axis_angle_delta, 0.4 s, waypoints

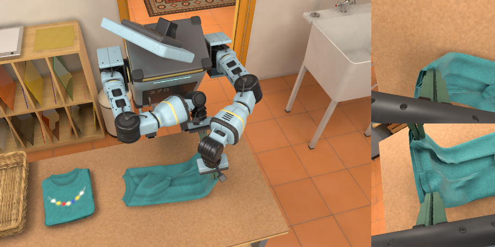R 440 79 925, 61 6 -79, -10 -98 -15, 3. L 597 66 929, -6 15 -99, -10 -98 -14, 3. Base. Camera 1260 -228 2048, -64 17 -75, 26 97 0

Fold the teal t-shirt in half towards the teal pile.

right position: 0.0 0.0 0.0; rotation: 0.26 0.88 0.41 0.1; gripper: 0.0
left position: 0.0 0.0 0.0; gripper: 0.0
base: 0.0 -0.3 0.0
